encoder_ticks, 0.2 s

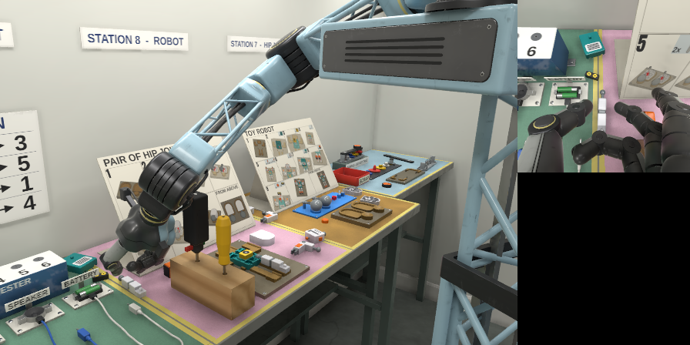R joints -3 106 56 108 26 -76 24, 498 486 65, 55 21 -81, 35 -94 0, 36, tips 0 -31 176, 30 90 178, 0 29 178, -30 -25 119. Torso joints 821. Camera -384 599 510, 87 -42 -27, -43 -90 1
2011,3250,2688,3276,2340,1181,2325,36,0,-31,176,30,90,178,0,29,178,-30,-25,119,821

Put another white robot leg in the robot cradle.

2010,3252,2686,3275,2339,1182,2326,37,0,-31,176,30,90,178,0,29,178,-30,-25,119,821
